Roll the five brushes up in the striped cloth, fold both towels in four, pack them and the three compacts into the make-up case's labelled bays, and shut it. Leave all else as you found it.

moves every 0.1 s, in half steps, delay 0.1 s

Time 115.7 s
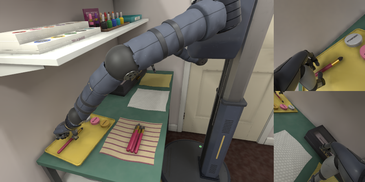C530 R511601497500600500400500509096t515488623i521606624m504606625r487607622l472604602e608585503 L410634378491600503592509463009t517470607i518435608m506457574r490460566l479461560e488532346

L500510500501500501500
L501508501501500501500
L501508499
L500508500
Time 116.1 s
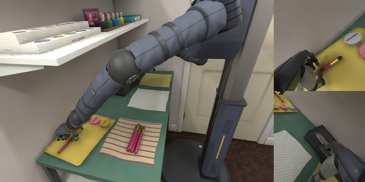C530 R511601497500600500400500509096t515488623i521606624m504606625r487607622l472604602e608585503 L410635378490599504592510463009t517470607i518435608m506457574r490460566l479461560e489534346

L501510501
L499508501
L500508500499500499500
L500508500499500496500
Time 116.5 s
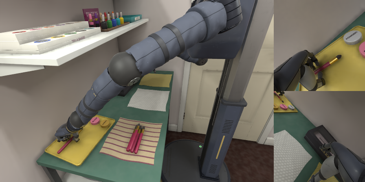C530 R511601497500600500400500509096t515488623i521606624m504606625r487607622l472604602e608585503 L410638378491600504592510463009t517470607i518435608m506457574r490460566l479461560e489536348

L500508500497500494500
L499506501497500494500
L499504501497500494500
L497504500497500494500
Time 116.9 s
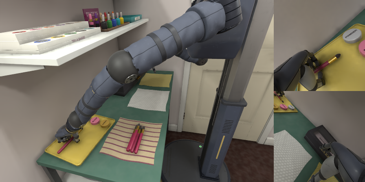C530 R511601497500600500400500509096t515488623i521606624m504606625r487607622l472604602e608585503 L410639378494600502593506463009t517470607i518435608m506457574r490460566l479461560e488536351

hold
L500502500
Lt500501500
hold
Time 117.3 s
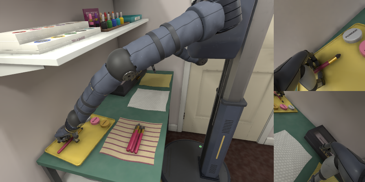C530 R511601497500600500400500509096t515488623i521606624m504606625r487607622l472604602e608585503 L410639378497600501593504463009t517470606i518435608m506457574r490460566l479461560e487535354

hold
Lt500495500i500505500
hold
Li500505500
L500500500i501505500
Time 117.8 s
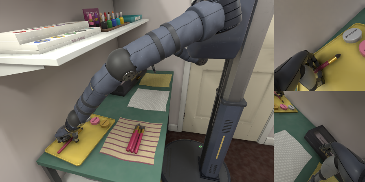C530 R511601497500600500400500509096t515488623i521606624m504606625r487607622l472604602e608585503 L410639378496600501593504463004t517467606i518439608m506457574r490460566l479461560e487535354

Lt500503500i500501500
Lt500501499i500502499m500500499r500500499l500500499
Lt500499498i500502498m500500497r500500497l500500497
hold
Lt501497499i501504498m500500497r500500497
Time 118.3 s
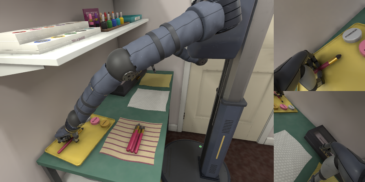C530 R511601497500600500400500509096t515488623i521606624m504606625r487607622l472604602e608585503 L410639378497600501593504463003t517467605i518442607m506457572r490460564l479461558e487535353

Li501504499m500500497r500500497l501500498
Lt500498500m500500497r500500497l501499498
Lm500500497r500500497l501499498
Lt500498499m500500497r500500497l500500498
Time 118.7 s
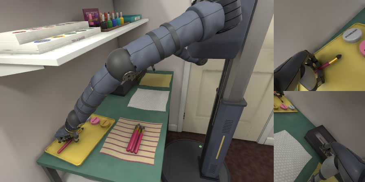C530 R511601497500600500400500509096t515488623i521606624m504606625r487607622l472604602e608585503 L410639378496600501593504463002t518466606i519442607m506456569r490460561l479460555e487535354

L500498500m500500497r500499498l500500498
L500496500
L500490500m500499498r500499499l500499499
L501486499t500497500i500504499r499499499l500499499
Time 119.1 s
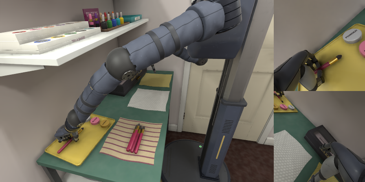C530 R511601497500600500400500509096t515488623i521606624m504606625r487607622l472604602e608585503 L410639378497600501593504463001t518466605i519443607m506456566r491459559l479460553e487534353

L500484500
L500484500
L500484500
L500484500t500496498i501505498r500499499
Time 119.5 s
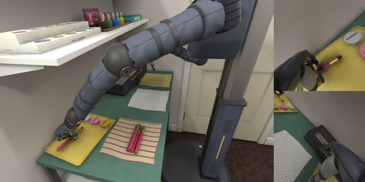C530 R511601497500600500400500509096t515488623i521606624m504606625r487607622l472604602e608585503 L410635377496600501593504463001t518466606i518443608m506455565r490459558l478459553e486531352

L500488500
L500492500
L500494500
hold
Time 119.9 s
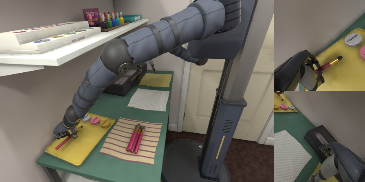C530 R511601497500600500400500509096t515488623i521606624m504606625r487607622l472604602e608585503 L410633378496600501593504463001t518466606i519444608m506455565r490458557l478459552e485528351

hold
hold
L513496499
L527494496500498500500
L540492491501498501500
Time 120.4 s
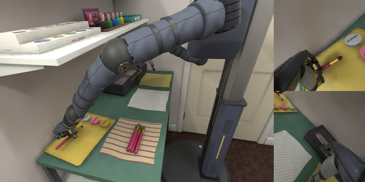C530 R511601497500600500400500509096t515488623i521606624m504606625r487607622l472604602e608585503 L411633377497600501593504463001t518466606i519444608m506455565r490458557l478459552e485527350

L548490491501498501500
L554492491501498501500
L554494494501498501500
L554496494501498501500
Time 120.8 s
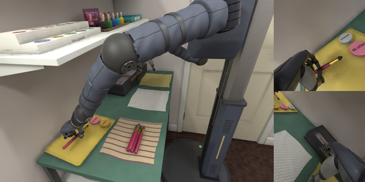C530 R511601497500600500400500509096t515488623i521606624m504606625r487607622l472604602e608585503 L420631376495600502593505464001t518466606i519444608m506455565r490458557l478459552e489523339

L555498495501498501500
L555498498503498503500
L555498498
L555498498501498504500
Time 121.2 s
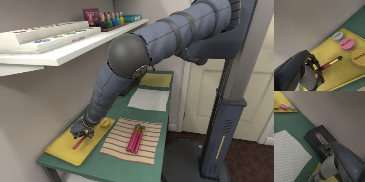C530 R511601497500600500400500509096t515488623i521606624m504606625r487607622l472604602e608585503 L433630375493600503594507466001t518466606i519444608m506455565r490458557l478459552e496523327

L555498501
L555498504501498504500
L555498504
L557500503501498504500
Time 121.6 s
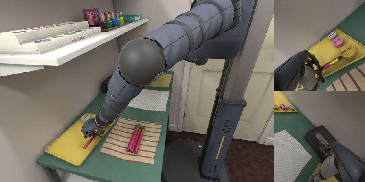C530 R511601497500600500400500509096t515488623i521606624m504606625r487607622l472604602e608585503 L443629375490599503594510467001t518466606i519444608m506455565r490458557l478459552e501524322

L555498504501498504500
L557500505501498504500
L557500505501498504500
L557500503503498503500
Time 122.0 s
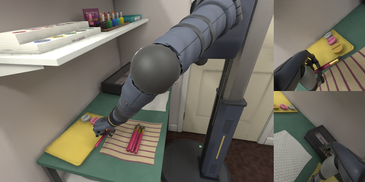C530 R511601497500600500400500509096t515488623i521606624m504606625r487607622l472604602e608585503 L455629376487599504594513469001t518466606i519444608m506455565r490458557l478459552e507526316

L555500504504498504500e518506487
L555500504503498506500e514502489
L555500504
L555500501501498504500
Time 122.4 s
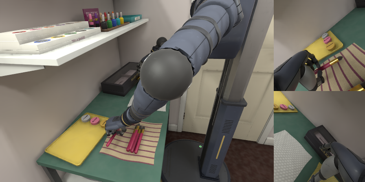C530 R511601497500600500400500509096t515488623i521606624m504606625r487607622l472604602e608585503 L467629376484598506594517471001t518466606i519444608m506455565r490458557l478459552e511527313

L557500500501498504500
L559502500503498506500
L561504498501498507500
L564506498501498507500
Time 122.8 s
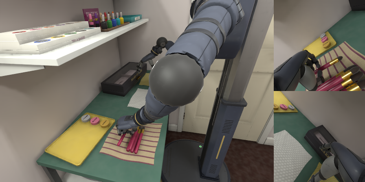C530 R511601497500600500400500509096t515488623i521606624m504606625r487607622l472604602e608585503 L481629377480598507594522472001t518466606i519444608m506455565r490458557l478459552e517530310

L561510498503498506500e508520503
L544514498501498504500
L525514500
L513518501
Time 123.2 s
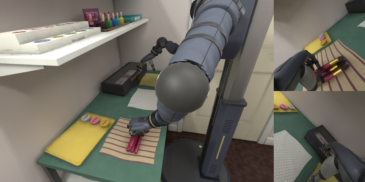C530 R511601497500600500400500509096t515488623i521606624m504606625r487607622l472604602e608585503 L491631376476597508593526474001t518466606i519444608m506455565r490458557l478459552e518533310

L504518499
L501512499
L500504500
hold
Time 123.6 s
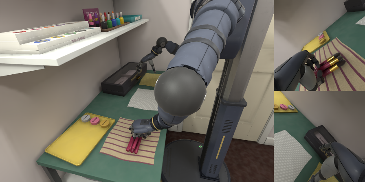C530 R511601497500600500400500509096t515488623i521606624m504606625r487607622l472604602e608585503 L493634376476597507593526474001t518466606i519444608m506455565r490458557l478459552e518536312

hold
Lt500497499i500504498
Lt500499499i500501499
Lt500501500i500499500
Lt500502500i500498500
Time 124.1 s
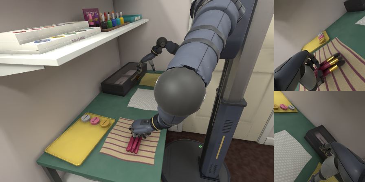C530 R511601497500600500400500509096t515488623i521606624m504606625r487607622l472604602e608585503 L493634376476597507593525474002t518466606i518443608m506455565r490458557l478459552e518536312

Lt500504501i500496500
Lt500505500i500496500
Lt500502500i499495500m500501504r500501502l500501502
Lm500500506r500501504l501502503
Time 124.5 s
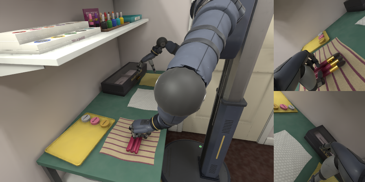C530 R511601497500600500400500509096t515488623i521606624m504606625r487607622l472604602e608585503 L493634376476597507593525474007t517470607i518440608m506455565r490458557l478459552e518536312

Lt500498500m500500506l501502503
Li500500499m500500505l501502503
Lm500500502r500500502
Lm500500502r500500502l500500502
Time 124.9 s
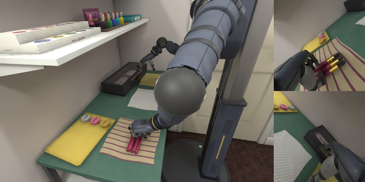C530 R511601497500600500400500509096t515488623i521606624m504606625r487607622l472604602e608585503 L493634376476597507593525474008t518469607i518437608m506456572r490459561l479462556e518536312

Lm500500502r500500502l500500502
L500498500r500500502
L500486500r500500502
L500472500r500500502l500499501
L499458501500502500500
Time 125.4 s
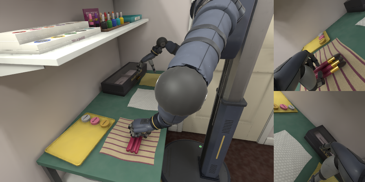C530 R511601497500600500400500509096t515488623i521606624m504606625r487607622l472604602e608585503 L492632376476597508593525474007t518469607i518437608m506456574r490459564l479462559e518535311

L494452503499504499500r500501501e524468473
L480452506499510496500
L472458509497518492500
L462464513496524490500
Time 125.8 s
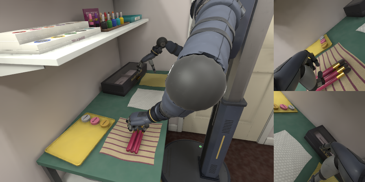C530 R511601497500600500400500509096t515488623i521606624m504606625r487607622l472604602e608585503 L489622377479598508592522467007t517469607i518437608m506456574r490460566l478461559e522526305

L459472513494526489500
L466480511496522490500
L475486509499516493500
L487492504499508496500
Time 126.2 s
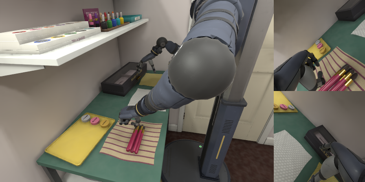C530 R511601497500600500400500509096t515488623i521606624m504606625r487607622l472604602e608585503 L483617380487599507587515453007t517469607i518437608m506456574r490460566l478461559e522521304

hold
hold
hold
B500500504
B500500515
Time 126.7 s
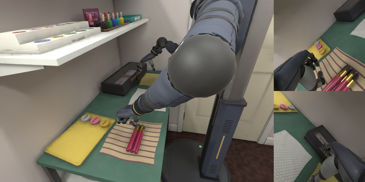C530 R511601497500600500400500509096t515488623i521606624m504606625r487607622l472604602e608585503 L482617380488599507586514451007t517469607i518437608m506456574r490460566l478461559e522520304

B500500532
B500500548
R499498496 L501500496 B500500560
B500500567
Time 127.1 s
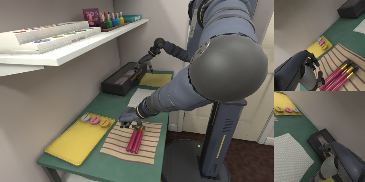C530 R506601490500600500400500501096t515488623i521606624m504606625r487607622l472604602e601585504 L486617371488599506590514458007t517469607i518437608m506456574r490460566l478461559e532520299

B500500571
B500500569
B500500564
B500500553
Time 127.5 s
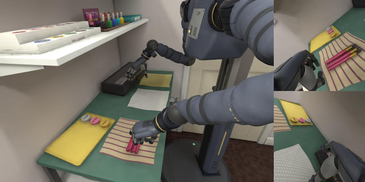C530 R494601470500600500402500480096t515488623i521606624m504606625r487607622l472604602e585585504 L500617350487599503596514477007t517469607i518437608m506456574r490460566l478461559e560520289

B500500540
B500500523
R500502503
R501502504 L497500503
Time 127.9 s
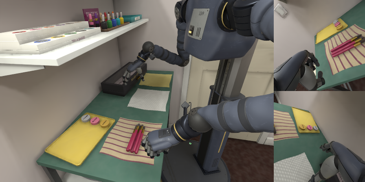C530 R490601458500600500405500468096t515488623i521606624m504606625r487607622l472604602e575585503 L510617339486599502598514490007t517469607i518437608m506456574r490460566l478461559e577520286

hold
hold
hold
hold
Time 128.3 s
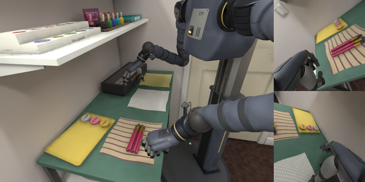C530 R490601458500600500405500468096t515488623i521606624m504606625r487607622l472604602e576585503 L509617340486599502599514490007t517469607i518437608m506456574r490460566l478461559e577520286

Lt500502503i499497505m500500503r500500501
Lt500512512i498486514m499500515r500501509l500500502
Lt501524517i499471517m498484538r499493535l502502521
Lt500536514i501466511m496452547r497462553l498483544
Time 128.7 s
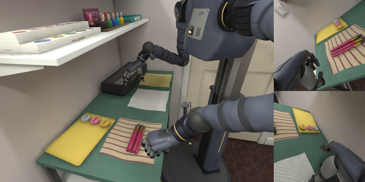C530 R490601458500600500405500468096t515488623i521606624m504606625r487607622l472604602e576585503 L509617340486599502598514489012t517472610i517433614m506457578r490461568l478461560e576520286

Lt500531506i502473503m498440535r498437545l492449545
Lt498519500i504489500m500453514r499447523l490437524
Lt497509498i504494499m501477501r499467503l493451501
Lm501492500r500486498l500480494
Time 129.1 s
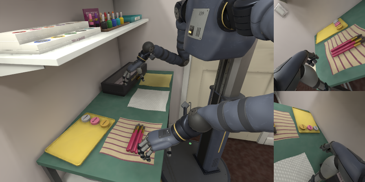C530 R490601458500600500405500468096t515488623i521606624m504606625r487607622l472604602e576585503 L509617340486599502598514489095t517509624i518397625m503402626r488408623l472419610e576520286

Lm500497500l502492496
R501500499t500503501i500497501m500497500r500497500l500498501 Lt500497501i500505501m500503500r500501499l502504502
R504502490t500511501i500489501m500488500r500488500l500491504 L499500501499502499500t500489501i500511501m500512499r500511500l501510504
R510502479500502500500t500512501i500489501m500488500r500488500 L497500503500506497500i500513501m500511500r500512500
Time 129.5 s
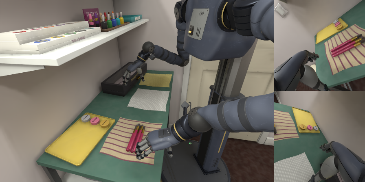C530 R490601458500600500405500468096t515488623i521605624m504606625r487606622l472604602e576585503 L509617340486599502598514489096t515512623i521395625m504395626r488395622l472399604e576520286

R514504466500504500500t500512500i500488500m500488500r500488500 L497500506500508494500t500487500i500511500m500512500r500512500l500509503
R518506456500506500500t500511500i500489500m500488500r500488500l501494503 L497502506499510493500t500489500i500511500m500512500r500511500l500511501
R521508450500506500500t500512500i500489500m500488500r500488500l501487503e508506475 L496502507497512494500t500487500i500511500m500512500r500512500l500515501
R521510453500506500500t500514500i500489500m500488500r500488500l501480503e499502490 L496502507499512496500t500487500i500511500m500512500r500512500l500513500
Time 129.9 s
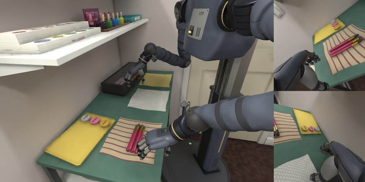C530 R493602452500600500404500471072t515503624i521590626m504591625r488591622l472595607e578586498 L509617340490599501598510484071t515497624i521411626m504410625r488410622l472413609e575520286

R520512455500506500500t500512500i500489500m500488500r500488500l500485501e492502500 L493502507499510496500t500489500i500511500m500512500r500512500l500512500
R520512455500506500500t500510500i500488500m500488500r500488500l500489500e489502500 L494502509500510494500t500490500i500512500m500512500r500512500l500505500
R520512455500506500500t500509500i500488500m500488500r500488500l500491500e489502497 L496504507499510493500t500490500i500512500m500512500r500512500l500505500
R521512453499506499500t500509500i500494500m500495500r500495500l500496500e487502496 L496504507499510496500t500490500i500506500m500505500r500505500l500503500
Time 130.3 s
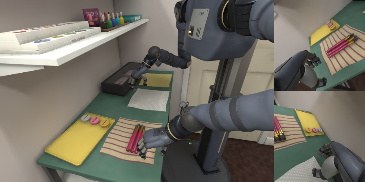C530 R497604442500600500403500475043t515518624i521576626m504575625r488575622l473576609e576587496 L508618342494600501597506476043t515483624i521425626m504425625r488425622l472428609e573519287

R521514453499508499500t500503500i500494500m500495500r500495500l500496500e484502493 L496506507499510496500t500497500i500505500m500505500r500504500
R521514456500508500500t500503500m500497500e483504492 L496504507499508496500t500496500i500502500
R521516456500506500500t500502499m500498499e483504492 L496504507499508496500t500498499i500503499
R520516457500506500500t501510498i500495499m500497499e480504489 L497506508500508497500t500493498i500504499m500502499
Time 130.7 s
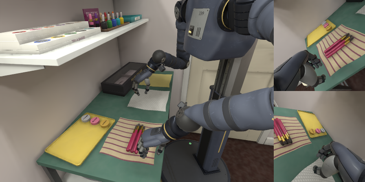C530 R501607432500600500402500481028t515524625i521567626m504568625r488568622l473570609e573588495 L507619343497600500595503469027t515475624i521433626m504433625r488432622l472431609e569519287

R520516457500508500500t500501500i500499500m500499500e480504486 L497506508500508497500t500499500i501500500m500501500
R520518457499508499500t500505499i500497499m500498500e480504483 L499506507500508497500i500499501
R520518457499508499500t499497501i500502500m500501500e491504475 L499506507499508499500t500502501m500499500e494506503
R520518457500508500500i500502500m500501500e505504466 L497506508500506500500i500499500e497510503
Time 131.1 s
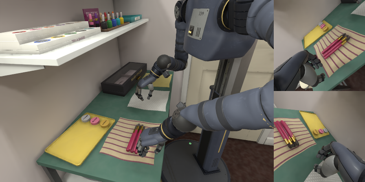C530 R506611422500600500401500486021t515529624i521564625m504566625r488567622l473569610e569588492 L507620345500600500593500463023t515472624i521435625m504434625r488433622l472431609e566519288

R521518456500508500500 L499508510500506500500e496508501
R521520459500508500500 L499508507500506500500
R520520460500508500500 L499508507500506500500
R520522460500508500500 L497510508500506500500
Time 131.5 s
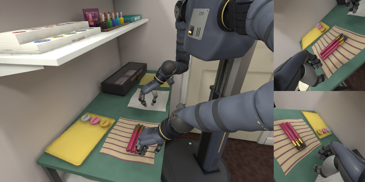C530 R510615412500600500400500493023t515528624i521566625m504566625r488567622l473569610e572589482 L506622347500600500591500459024t515473624i521434625m504433625r488433622l472431609e564521288

R520524460500510500500 L499510510500506500500
R521526462500510500500 L500512508500504500500
R522528460500510500500 L499512507500504500500
R521528462499510501500e494498475 L497512508500504500500
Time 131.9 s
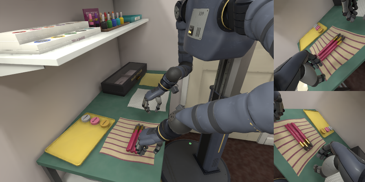C530 R514620405500600500400500499023t515528624i521566625m504566625r488567622l473569610e575589476 L506624349500600500590500455024t515473624i521434625m504433625r488433622l472431609e563522289

R518526465499508501500e477500483 L497512508500504500500
R514522472500508500500e472502486 L499512507500504500500
R511518477499506499500e476502487 L500508506
R508512486499504499500e483500492 L500504503
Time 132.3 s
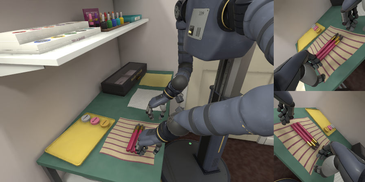C530 R518626397500600500400500507023t515528624i521566625m504566625r488567622l473569610e570589471 L505627350500600500588500452024t515473624i521434625m504433625r488433622l472431609e561524290

R504506493e490500496 L501502501
hold
hold
hold
